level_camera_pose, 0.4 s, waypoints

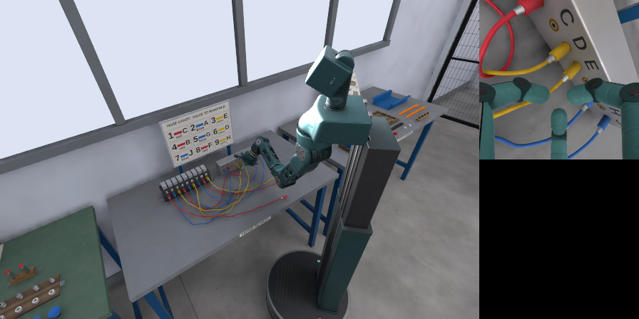R -42 960 1178, -31 79 53, 55 -31 78, 22, tips 0 -21 137, 16 9 136, -17 10 136. Base. Camera 1030, -5 62 79, 100 8 0
R490740544469579553555469578022t500500500i500500500m500500500 B500500500

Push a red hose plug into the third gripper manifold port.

R497738532486579559575470559021t500501500i500501500
